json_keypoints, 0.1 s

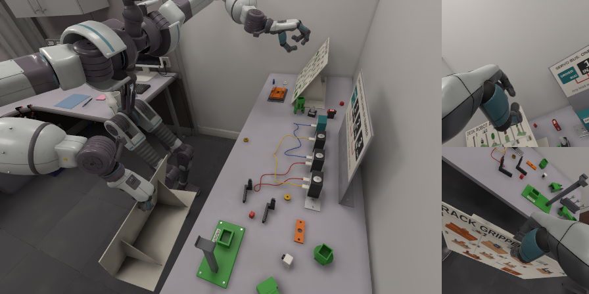R 325 -486 864, -39 -1 -92, 92 1 -39, 0, tips 22 50 153, 30 67 155, 6 69 154. L 741 357 1119, 57 8 -82, -81 -11 -58, 8, tips 24 -38 133, 26 -78 135, 8 -54 93. Base. Camera 814 -751 1483, -34 66 -67, 92 37 -11
{"right": {"points": [371.4, -485.4, 974.3, 315.4, -486.5, 867.6, 333.9, -486.4, 859.8], "thumb": [21.5, 50.5, 152.6], "index": [30.3, 66.6, 154.6], "middle": [5.7, 69.2, 153.9]}, "left": {"points": [672.2, 347.9, 1217.4, 729.8, 355.5, 1111.5, 752.2, 358.4, 1127.5], "thumb": [24.5, -38.1, 133.1], "index": [26.5, -78.2, 134.9], "middle": [8.1, -54.2, 92.6]}, "base": [0.0, 0.0, 0.000]}

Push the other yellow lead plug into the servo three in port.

{"right": {"points": [383.8, -477.5, 1046.9, 326.9, -478.4, 940.8, 345.3, -478.2, 932.8], "thumb": [25.5, 83.6, 136.4], "index": [29.1, 42.6, 142.8], "middle": [6.7, 59.7, 148.7]}, "left": {"points": [672.2, 347.9, 1217.3, 729.8, 355.6, 1111.4, 752.1, 358.5, 1127.3], "thumb": [24.6, -38.6, 133.0], "index": [26.4, -77.8, 134.9], "middle": [8.1, -54.8, 92.0]}, "base": [0.1, 0.0, 0.000]}
